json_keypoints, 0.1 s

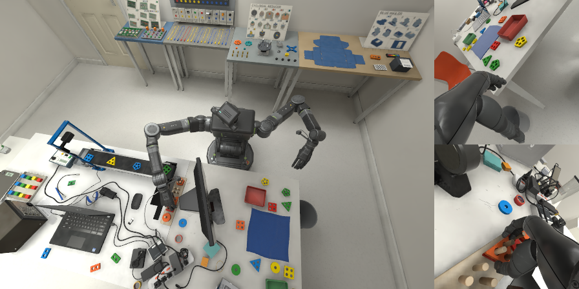R 631 -329 36, 0 -1 -100, 92 38 0, 49, tips 15 14 124, 25 78 125, 6 78 126, -10 42 56, -22 42 51. L 247 472 73, 1 0 -100, -91 42 0, 96, tips 15 12 123, 21 -106 124, 4 -106 125, -13 -107 122, -28 -104 102. Base. Camera 763 18 1163, -46 -9 -88, -13 99 -3
{"right": {"points": [630.9, -328.8, 155.8, 599.1, -342.6, 35.9, 662.6, -316.2, 35.8], "thumb": [15.2, 14.0, 124.4], "index": [24.7, 77.5, 125.5], "middle": [5.8, 78.0, 125.5], "ring": [-10.4, 42.4, 56.2], "little": [-21.8, 41.5, 51.1]}, "left": {"points": [246.8, 471.7, 192.9, 194.9, 496.4, 72.7, 300.0, 447.3, 73.1], "thumb": [15.0, 12.0, 123.1], "index": [21.1, -105.7, 124.2], "middle": [4.0, -106.2, 125.3], "ring": [-12.5, -106.9, 121.5], "little": [-28.1, -104.4, 102.2]}, "base": [0.0, 0.0, 0.000]}

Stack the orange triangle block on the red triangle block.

{"right": {"points": [630.8, -329.2, 160.7, 596.8, -343.9, 40.7, 664.7, -315.7, 40.6], "thumb": [15.2, 11.5, 124.4], "index": [24.2, 80.5, 125.5], "middle": [5.8, 81.5, 125.5], "ring": [-10.6, 42.7, 55.9], "little": [-21.1, 40.6, 51.7]}, "left": {"points": [246.8, 471.5, 193.0, 194.9, 496.2, 72.8, 300.0, 447.1, 73.2]}, "base": [0.0, 0.1, 0.000]}
